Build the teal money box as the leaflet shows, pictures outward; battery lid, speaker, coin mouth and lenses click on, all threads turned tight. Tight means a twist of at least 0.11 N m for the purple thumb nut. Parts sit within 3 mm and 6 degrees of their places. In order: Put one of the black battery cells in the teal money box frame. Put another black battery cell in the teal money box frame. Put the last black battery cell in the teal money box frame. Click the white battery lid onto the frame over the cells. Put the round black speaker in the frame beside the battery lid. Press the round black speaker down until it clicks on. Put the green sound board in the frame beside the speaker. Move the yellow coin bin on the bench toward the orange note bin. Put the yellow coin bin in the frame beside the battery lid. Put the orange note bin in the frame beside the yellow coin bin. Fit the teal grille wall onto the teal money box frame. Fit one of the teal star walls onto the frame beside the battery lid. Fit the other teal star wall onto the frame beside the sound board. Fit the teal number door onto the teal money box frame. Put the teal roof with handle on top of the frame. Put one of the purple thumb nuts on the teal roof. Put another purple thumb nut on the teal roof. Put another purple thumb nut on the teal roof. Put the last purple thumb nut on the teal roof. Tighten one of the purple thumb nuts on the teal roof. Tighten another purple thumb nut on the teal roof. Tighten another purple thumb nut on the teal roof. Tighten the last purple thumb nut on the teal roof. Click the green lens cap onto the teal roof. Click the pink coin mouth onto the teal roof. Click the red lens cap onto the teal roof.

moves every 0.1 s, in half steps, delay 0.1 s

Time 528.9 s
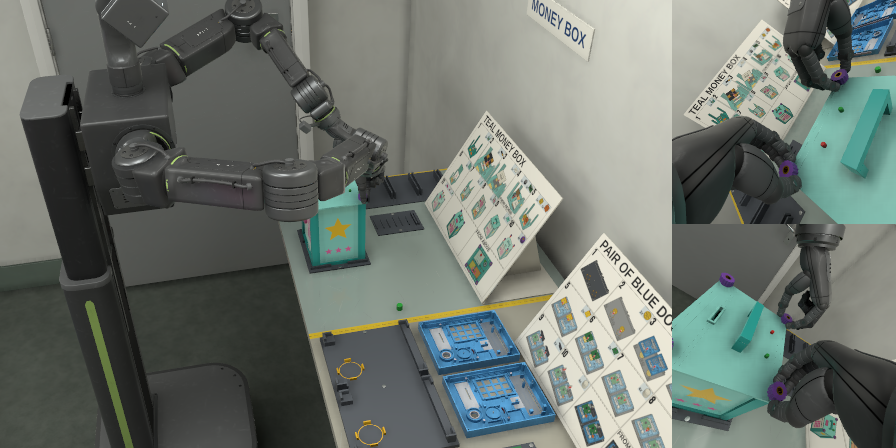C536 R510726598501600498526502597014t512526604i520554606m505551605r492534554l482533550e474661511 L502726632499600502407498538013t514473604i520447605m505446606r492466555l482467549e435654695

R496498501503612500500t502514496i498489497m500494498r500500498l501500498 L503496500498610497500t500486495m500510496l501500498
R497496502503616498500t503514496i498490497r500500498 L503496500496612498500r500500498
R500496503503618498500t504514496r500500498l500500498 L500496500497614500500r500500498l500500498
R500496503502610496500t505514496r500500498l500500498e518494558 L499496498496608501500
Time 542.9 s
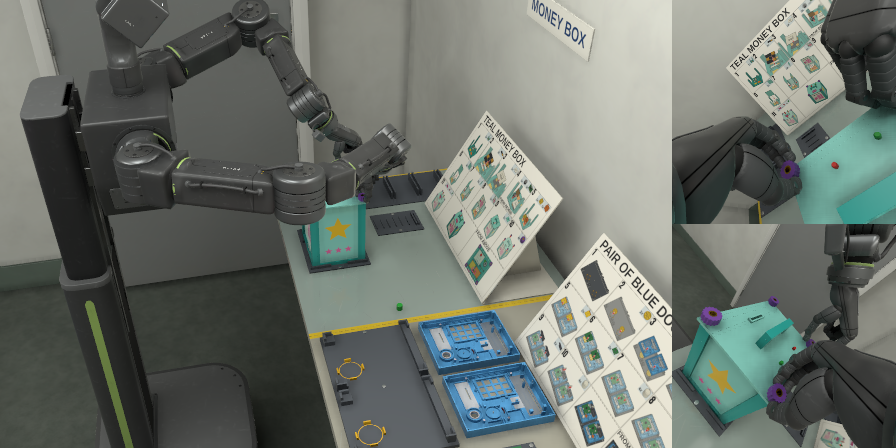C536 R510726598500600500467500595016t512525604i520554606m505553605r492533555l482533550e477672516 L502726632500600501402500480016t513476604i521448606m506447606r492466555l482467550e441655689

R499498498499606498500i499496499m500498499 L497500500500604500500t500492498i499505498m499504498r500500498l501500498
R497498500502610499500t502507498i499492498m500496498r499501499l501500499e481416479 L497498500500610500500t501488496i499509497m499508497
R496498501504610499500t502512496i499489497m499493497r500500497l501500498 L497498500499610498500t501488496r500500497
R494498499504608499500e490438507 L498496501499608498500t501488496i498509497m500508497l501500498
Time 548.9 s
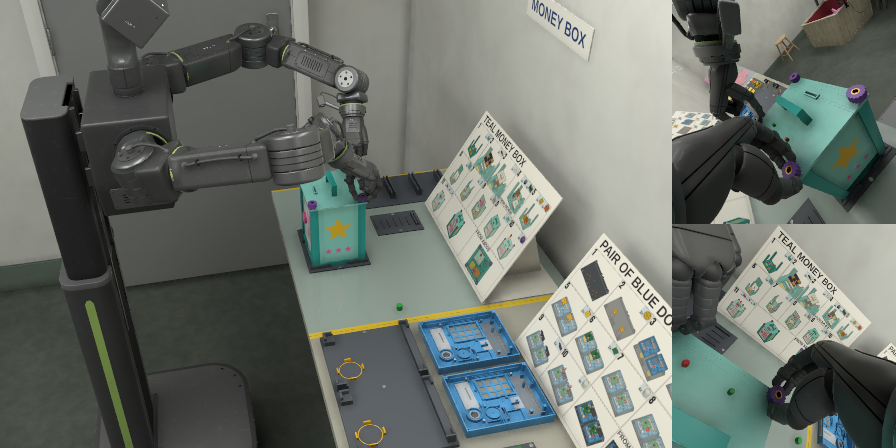C536 R510725598500600500599500517017t511522605i520553606m505552605r492533550l482533545e476656522 L502725632500600500493500600017t513476604i521446606m505446606r492466550l482467545e440671694

R496484498498400501500t501496500i500505500m500505500e482494439 L497484500502402499500t500504500i500495500m500495500e463440531
R496494498498382501500i500507500m500507500r500500503l500500501e482504439 L496494498500384500500i500494500m500495500r500500502l500500501e465422520
R499496498502380499500l500500503 L497496495497384500500t499503500
R502498499504384499500t500499500i500503499 L495496496496388498500t499502500l500499503e489424488
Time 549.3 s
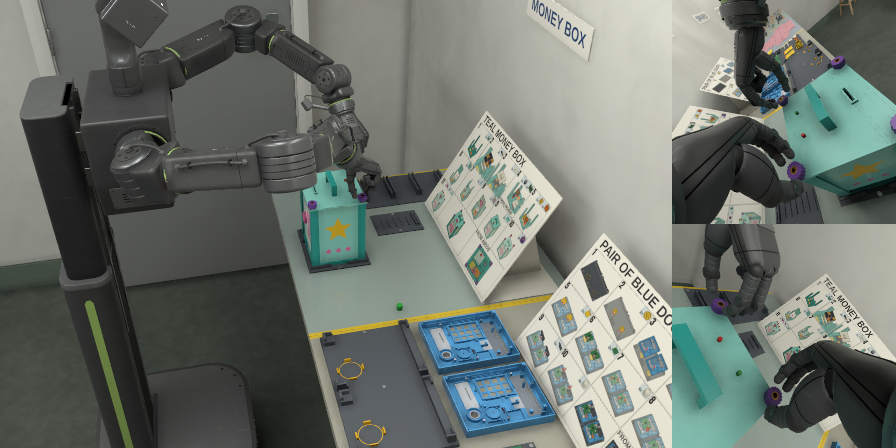C536 R509723598499600498572502570027t512519605i520560606m505558605r492533552l482533546e473656513 L502723632500600503438498579026t513479604i521441606m505441606r492467551l482467546e435659697

R503498498504384499500r500500502l500500503 L495498496497388500500r500500502l500500503e501462487
R503496500504384499500r500500502l501499502 L496498498496386498500i499500499
R501496502504376499500l500500501 L502496499498376497500r500500502
R498498501504370499500l500500501 L504496499498372494500r500500502l501500501
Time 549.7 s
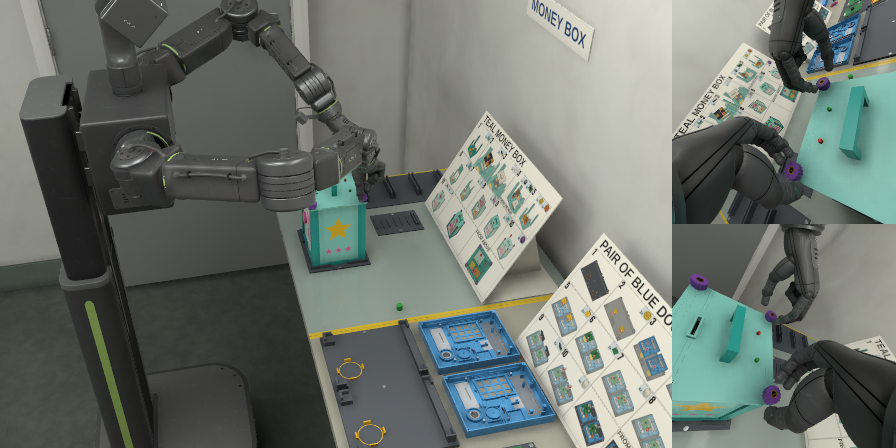C536 R510723598500600498513502599028t512519605i520560605m505559605r492533554l482533549e474664511 L501723632498600501403498525027t513481604i520440605m505440606r492467553l482467548e436654695

R496506501506386501500i500499500r500500501l500500501 L503504500499388496500l501500501e546496444
R496516501506414501500t500503500m501498500 L500514500499416496500t500498500i500501500m500503499r500500502l500500502
R496516501503446500500t500506500i500496500m501496500 L498516501500446497500t500495500i500504500m500506499l500500501e531496457
R497512502500470500500m500496500r500501501 L497512500502470499500m500505500e521500471
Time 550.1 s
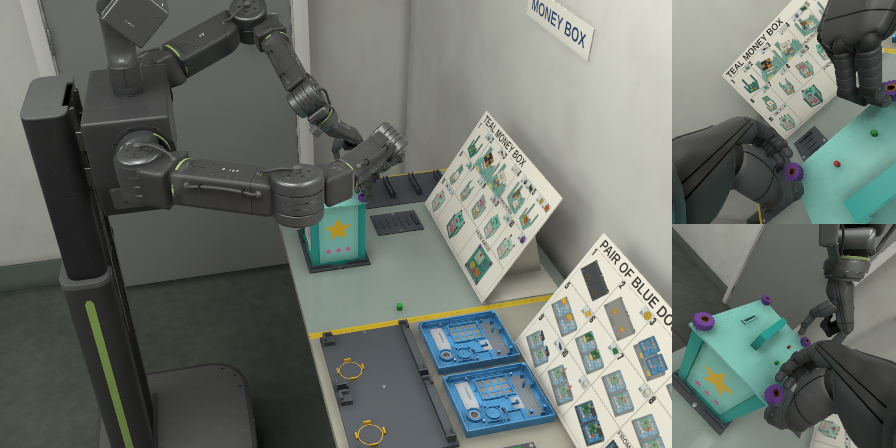C536 R510725598500600500460499591025t512521605i520559605m505557605r492533555l482533550e478674519 L502725632501600500404501472024t513479604i520441605m505443605r492467556l482467550e442653687

R497504502499490498500t500505500i500496500m500496500 L497506500502490499500t500496500i500504500m500504500
R496502501499508498500t500504500i500496500m500495500e500494497 L497502500501506502500t500496500i500504500m500504500
R497500500499534498500t500505500i500496500e493484480 L498500501500532500500m500505500
R497500500500560500500t501500500i500496500m500495500 L498500501500558500500t500501500i500504500m500499500
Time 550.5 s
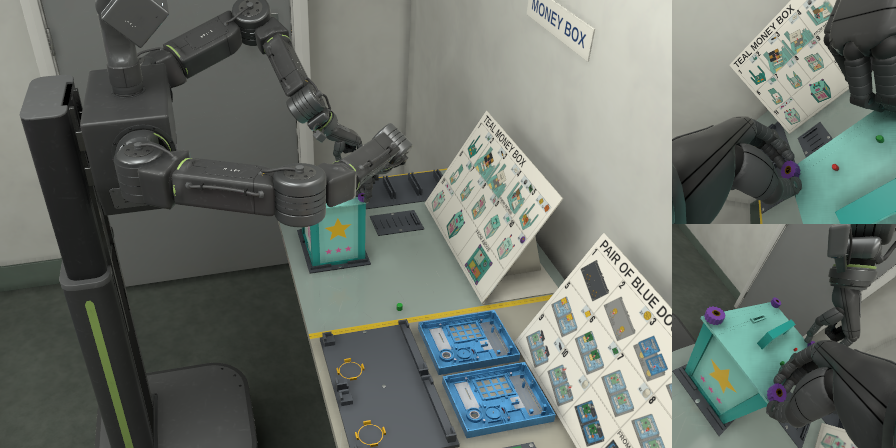C536 R510726598500600500461500592016t512525605i520554605m506553605r492534556l482533550e478673519 L502726632500600500404501473016t513475605i520446605m505447605r492467556l482467550e442653686

R499500498500584500500t501502499i500501500m500499500 L496500501500584500500i500504500m500499500e464506547
R499500498500602500500t501507498i499498499m499497498r500500499l500500499 L496498501500602500500t500499499i500501500m500501499
R499500498502612499500t501514496i499496498m499495497r500500497l500500498 L497498500500610500500t500493498i500502499m500505499r500500499
R496498501502612499500t502516495i499492498m499493497l501500498 L497498500500612500500t501487497i499505498m500508498r500500498l500500498
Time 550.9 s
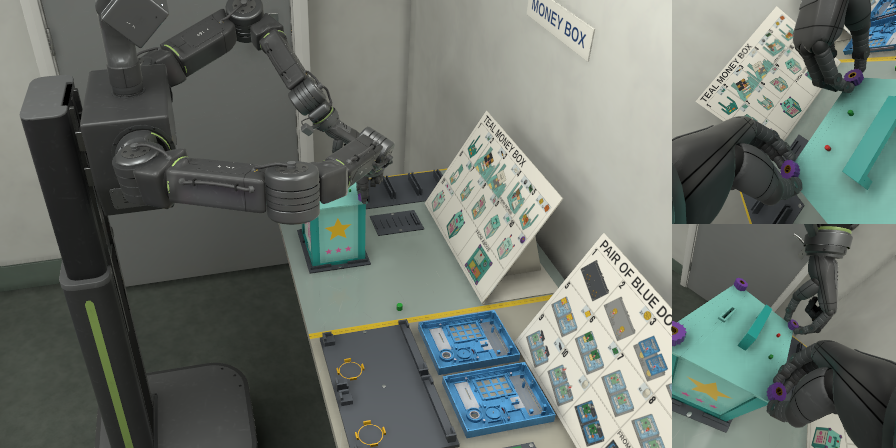C536 R510726598500600498513502599013t512527604i520555605m505551604r492534555l482533549e475665512 L502726632499600501403499525016t513475604i520446605m505446605r492467556l482467550e437654694

R493496500503610500500m500495498l501500498e490436502 L500496500499610498500t501485496i499507498m500509497r500500497l501500498
R494496502503608500500i499492498r500500498l501501498 L500496500498608497500e496566525
R497496502503612498500r499500498 L500496500496608498500m499509496r500500497l501500498
R498496504503616498500t504513496r499500498l500500498 L498496501497612500500
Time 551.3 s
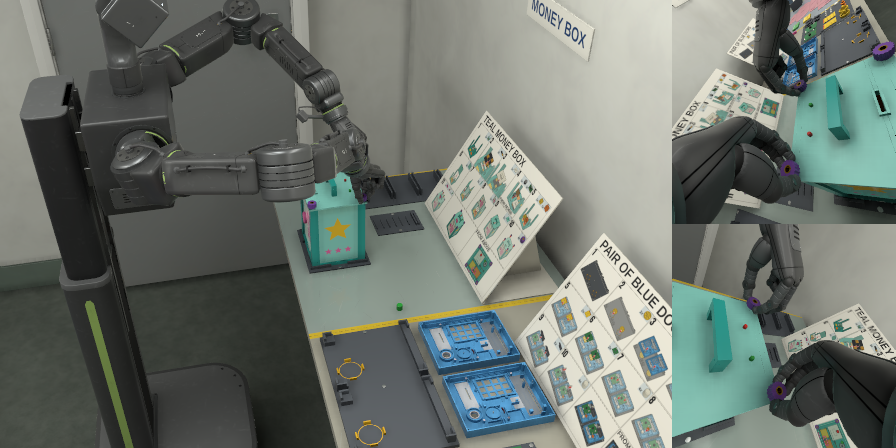C536 R510726597499600499569502572011t510528604i520554605m505550604r492534552l483533547e474657513 L502726632500600502436498577013t514473604i520448605m506448605r492467553l483467548e435661698

R499496506502612496500r500500498l500500498 L497496500497610500500r500500498l500500498
R500496503500604497500e519498562 L497496500496602498500t500486495m500507497r500500498l500500498e539556468
R500496503500580497500t505514496r500500498l500500498e515490563 L498496497496580498500
R500496503500554497500 L498496497497554500500r500500498l500500498
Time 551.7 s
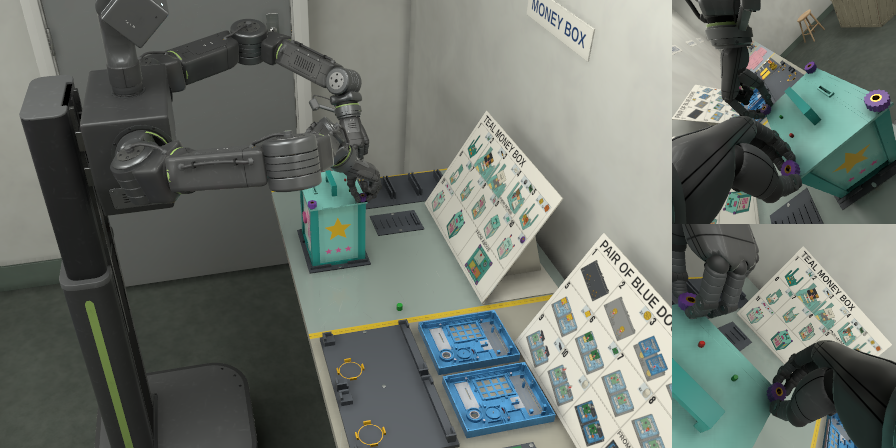C536 R510726598500600500598500522012t510527604i520553605m505550604r492534550l482533545e476656521 L502726632500600501488499599013t514474604i520448605m505448605r492467550l482467545e440672694

R500496503499530498500 L496496498499530498500
R498496501t507515495m500497499r500501498l500501499
Lt499485495i499505498r500499499l500499499
hold
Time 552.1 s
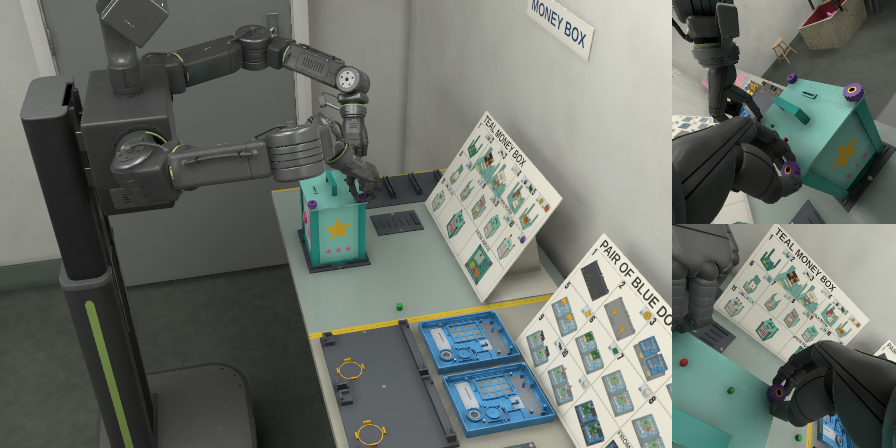C536 R510726598500600500600500509012t510527604i520552605m505550604r492535548l482534543e477655524 L502726632501600500502500600013t514474604i520448605m505448605r492467549l482467544e441673692

R500496503500502500500
hold
Lr499499499l500499499
Rt505511497i499496499m500498499r500501500l500501500 Lt500490497i499503499m500505498
R500498503500498500500t502503500i500499500m500499500r500501500l500501500 L497496500500498500500t500497500i500501500m500501500r500500499l501500500
R498494501500492500500t500499500i500501500m500501500r500499500l500499500 L497494500500492500500t500501500i500499500m500499500r501501501l500501501
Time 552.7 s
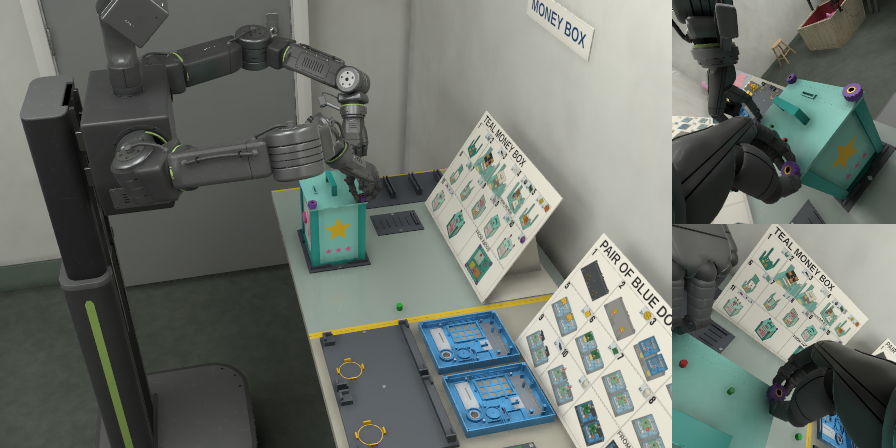C536 R510726598500600500600500509012t510526604i520553605m505550604r492535548l482535543e477655525 L502726632501600500502500600013t513474604i520448605m505448605r491465548l482465543e441673692

R498486501500478500500t500499500i500501500m500502500r500499500l500499500 L497484500502478499500t500501500i500498500m500499500
R498478501498458501500t501499500i500502500m500503500 L497478500502456499500t500501500i500498500m500498500
R497480500498424501500t501499500i500503500m500503500e483494448 L497480500503424500500t500502500i500497500m500497500e469456532
R497486500500394500500t501494499i500507500m500506500r500500501l500500501e481498438 L497488500500394500500t500505500i500495500m500494500r500500501l500500501e463436528
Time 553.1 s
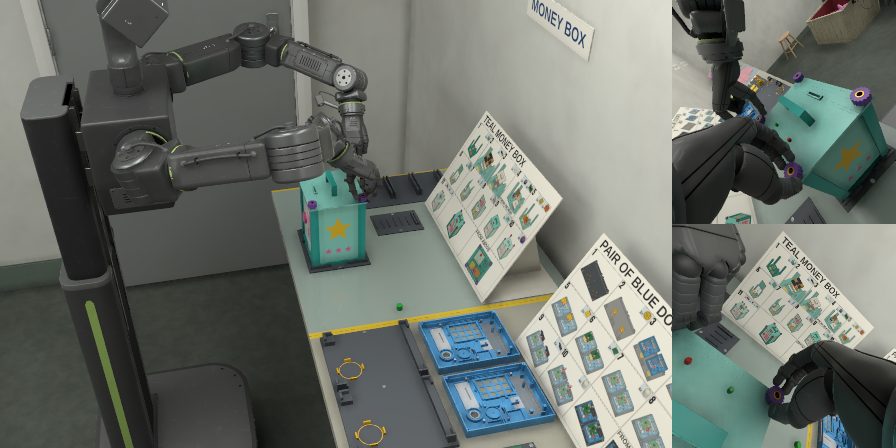C536 R510724598500600500597500524017t510523605i520554605m505552605r492534548l482534543e475655520 L502724632501600501486499599017t513476605i520446605m505446606r493466549l482466544e438669696

R498494497500378500500t502495499i500505500m500506500r500500503l501499503 L496494498499382498500r499500502l500501503e467418518
R499496496502378499500 L496496498496382498500r499499504
R503496498502382499500t502499500r500500505l501499505 L495496496497384500500r499500503
R504496499504384499500e509576481 L495498496497386500500r500501503l501500501
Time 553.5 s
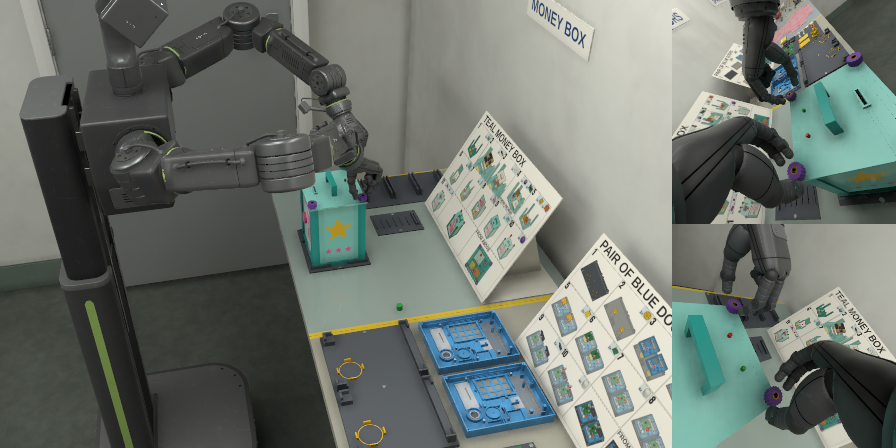C536 R509723598499600498561502579027t512519604i520559605m505559605r492534550l482533546e473656512 L502723632500600502428499570027t513481605i520441605m505441606r492466551l482467546e434655697

R503498500503380500500r500500504 L498498497497382500500i500499500r500501502l501500501
R500498500504372502500m500501500 L502496499498374497500r500500502l501500501
R497502500506374501500l500500501 L504498499499376496500l500500501
R494510502506396501500 L503508500501398494500r500500501l500500501
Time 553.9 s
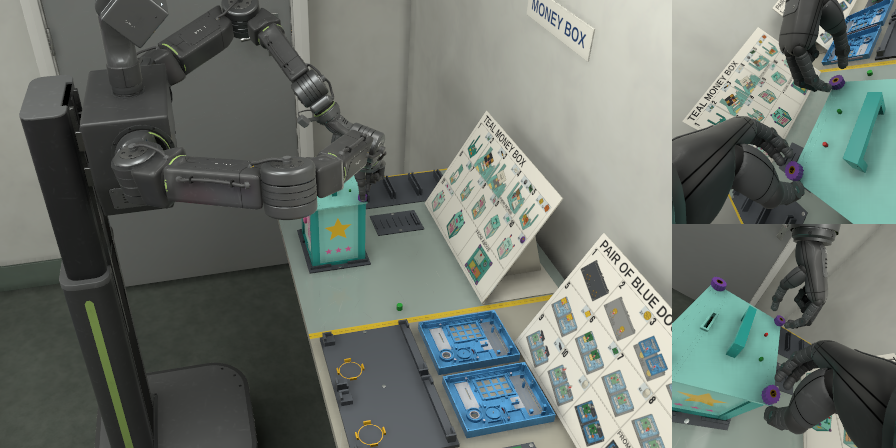C536 R510723598500600498496502600028t512519604i520559605m505559605r492534555l482533549e476670514 L502723632498600501400498509028t513481605i520440605m505441606r492467554l482467548e438651691

R494516502504426499500t500504500i500496500m500496500l500500501e517530549 L500516500499428496500t500495500i500504500m500505500r500500501l500500502
R497514502502456499500t500505500e512512535 L497516500500456497500m500506500
R498508501i500496500e508502521 Lt500495500i500504500
R497504500500498500500t500504500i500496500m500496500e505500507 L496504501500496500500t500495500i500504501m500506500
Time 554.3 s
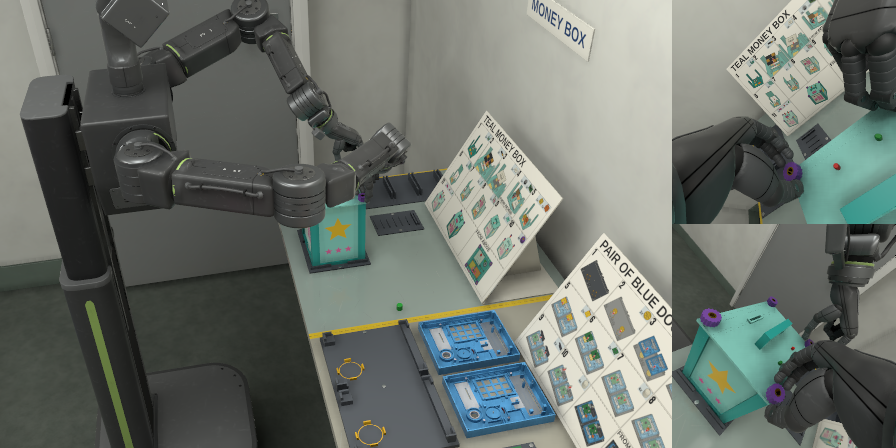C536 R510726598500600500456500590021t512522604i520556605m505556605r492534555l482533550e478674520 L502725632501600500405501469020t513477605i520444605m505445606r492467555l482467549e443652685

R497500500500518500500t500503500i500496500m500496500e497494492 L497500500500516500500i500504501m500506500
R497500500500544500500t500503500i500496500 L497500500500542500500t499500500i500505500m500501499
R497500500499570498500t500504500i499501500m500496500 L497500500501570502500i500507500
R497500500499592498500t501503499i499498499m500499499e481458452 L497500500501592502500t500496499i500503499m500504498e463502548
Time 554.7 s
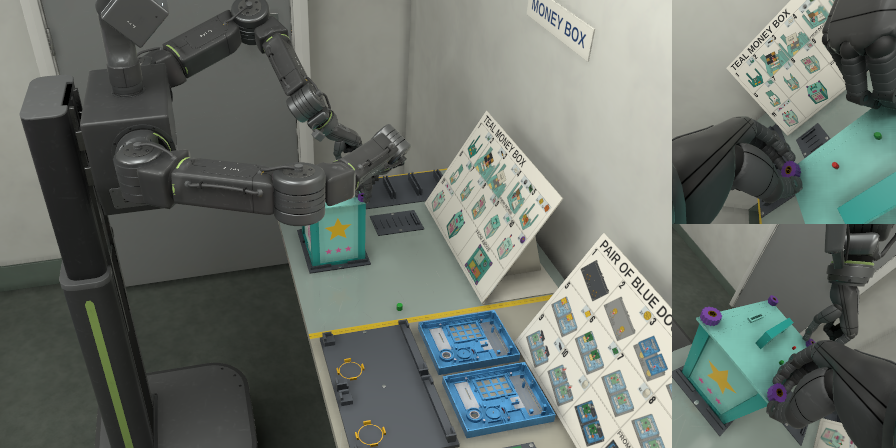C536 R510726598500600500468500595016t512525604i521554605m505553605r492534555l482533550e477672516 L502726632501600500402501481016t513476605i520447606m505447606r492467555l482467550e441653689

R499498498499606498500t501508498i499495499m500497499r500500499l500500498 L497500500500606500500t500490497i499506498m500507498r500499499l500500499
R497498500502612499500t502513496i499491498m500495498r500500497 L496498501500612500500t501485496i498508497m500509498r500500498l500500498
R494496499503612500500m500495498l501500498 L496498501499612498500t501484495i498509497m500510497r500500497l501500498
R493498500504610499500t502513496i498490497m500495498l501501498e494446509 L498496501499608498500m500510496l501499498e488544525
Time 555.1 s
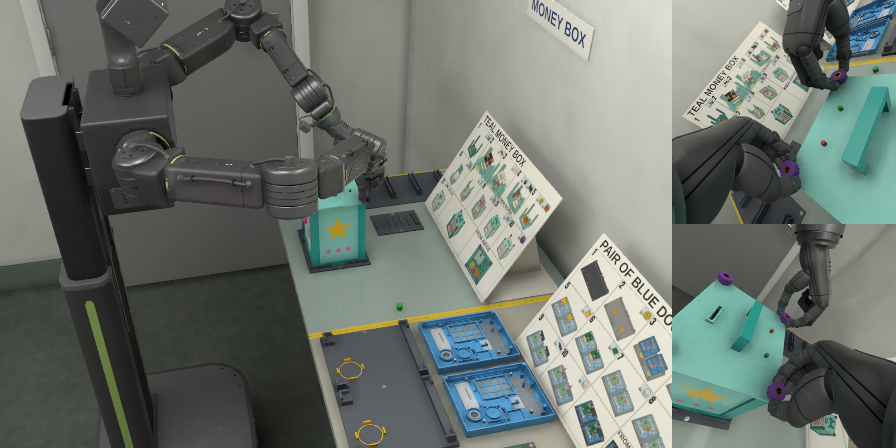C536 R510726598501600498528502596012t512527604i521554606m505551604r492534553l482533548e474660511 L502726632499600502408498539013t513473604i520448606m505448606r492466554l482467548e435653695

R496498501504610499500r500500498 L500496500498606497500i498510496m500511495r500500498l501499498
R497496502503612498500t503513496i498490497r500500498l500500498 L500496500497610500500r500500498
R500496503503614498500t504513496r500500498l500500498 L498496501497612500500r500500498l500500498
R500496503503608498500e520500559 L497496500496608501500
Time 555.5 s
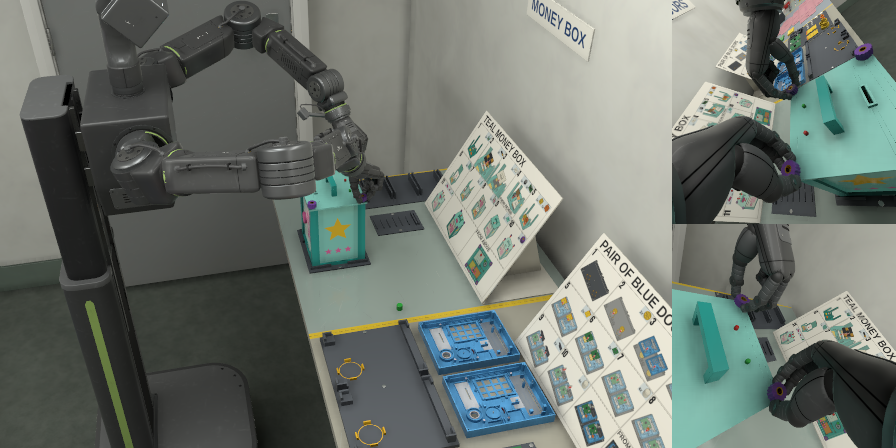C536 R509726597499600499579501562012t511527604i520553605m505551604r492534551l483533546e474657515 L502726632500600503447497585012t514474605i520448606m505449605r492466551l483466546e436666697

R500496503500596497500r499500498l500500498e517488566 L496496498496596501500t499485495i499509497m500509496r500500498l500500498
R500496503499572498500 L496496498496570501500
R500496503499546498500t504511497i499493498m500497499l500500499 L496496498497544500500t499489496i499507498m500507497
Rt502504499i500498500m500499500r501500500 Lt500496499i499502499m499502499
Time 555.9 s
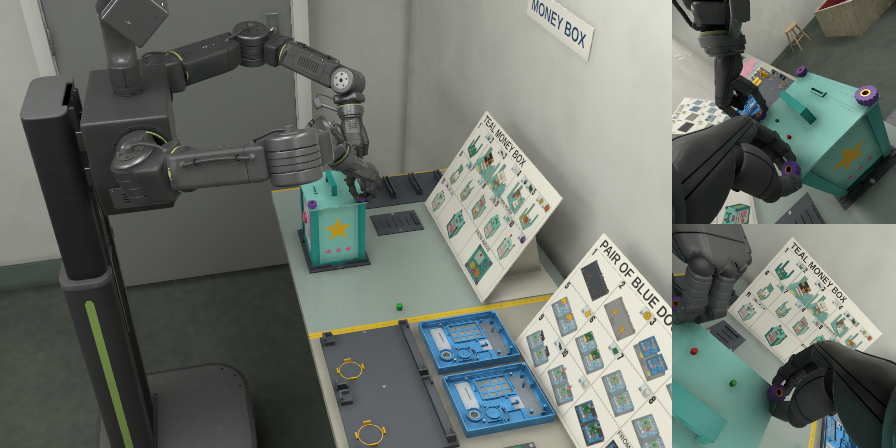C536 R510726598500600500599500516012t510526604i520552605m505550604r491534549l482533544e477655524 L502726632500600501495499600013t513474605i521449605m506449605r492467549l482466544e441673693

R498496501500502500500t501500500i500502500m500501500r501500501l500500501 L497496500500502500500t501500500i499499500m499499500r500500501l500500501
R500486500500482500500t501500500i500503500m500502500e496492491 L497486500500482500500t501500500i500498500m500498500
R500478500498462501500t501499500i500503500m500503500 L497476500500460500500t501501500i500497500m500498500
R497478500498428501500i500503500m500503500 L497478500500426500500t500502500i500497500m500498500e467458533
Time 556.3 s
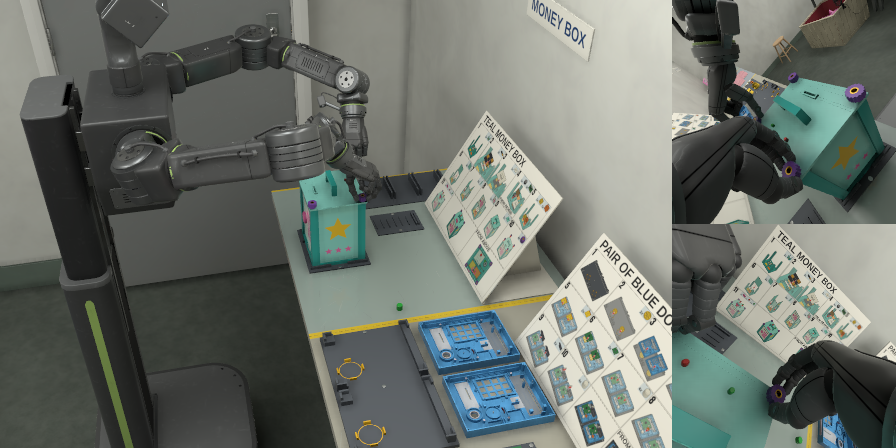C536 R510725598500600500599500516017t510523605i521554605m505552604r492534550l482533545e476654522 L502725632500600501495499600016t514476605i520447605m505447606r492467550l482466545e440671694

R497486500500396500500t501496499i500506500m500506500r500500501l500500501 L496486501500396500500t500505500i500494500m500494500r500500501l500500501e463434531
R496496498500382500500t501495500i500505500r499500503l501499502 L497494500499384498500t499505500m500494500r500500503
R499498496502380499500t501496500m500505501r499500503 L496496498496384498500l500500501
R502496496502384499500t501498500i499501500r499500503l501499502 L495496496497388500500r500499503l500500501e491422484
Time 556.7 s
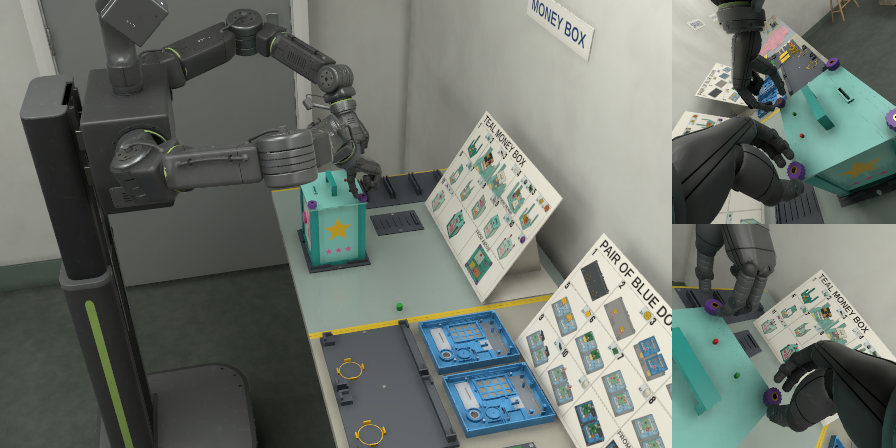C536 R509724598499600498575502566026t511520604i521559605m505557604r492534551l482533546e473654513 L502723632500600502442498582026t513480605i520441605m505442606r492467552l482466546e434659698

R503496500504386499500r500500503e506568477 L495498496497388500500r500500503l500500501
R502496503504382499500t501500500r500500502l500500501 L498498497497384500500r500500502l500500501
R500498500503374500500r500500502l500500501 L500496497498376497500l500500501
R497500500503372500500 L502498499499374496500l500500501
